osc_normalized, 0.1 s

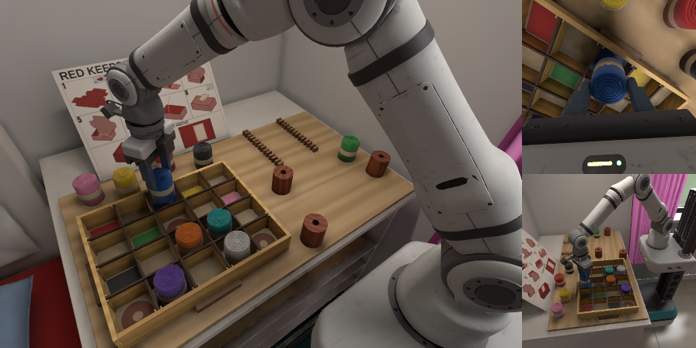R 582 299 135, 0 1 -100, 61 -79 -1, 52. Base. Camera 75 399 593, 58 -44 -68, -57 -82 5

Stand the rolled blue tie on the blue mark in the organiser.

[0.000, -0.002, -0.072, 0.000, 0.000, 0.000, 0.23, 0.000, 0.000, 0.000]
